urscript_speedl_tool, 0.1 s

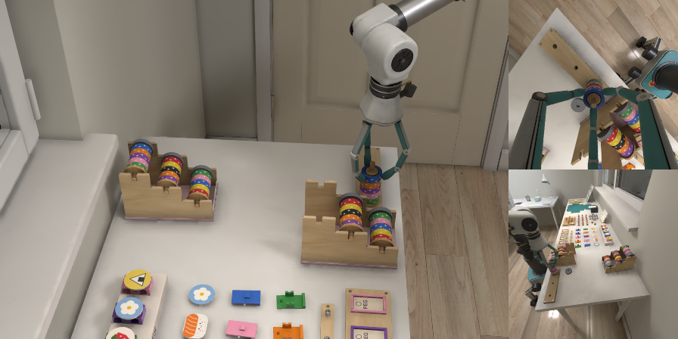R 222 1018 1209, -4 100 1, 18 2 -98, 40, tips 0 -25 199, 23 14 200, -23 14 200. Base. Camera 1115, -1 64 77, 100 2 0

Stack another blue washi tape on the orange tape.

speedl(in_tool([-0.004, 0.000, -0.013, 0.00, 0.00, 0.00]), a=5)
rq_move(193)
set_thumb([0.000, -0.011, 0.000])
set_index([0.011, 0.005, 0.001])
set_middle([-0.012, 0.004, 0.001])
set_base([0.000, 0.000, 0.00])
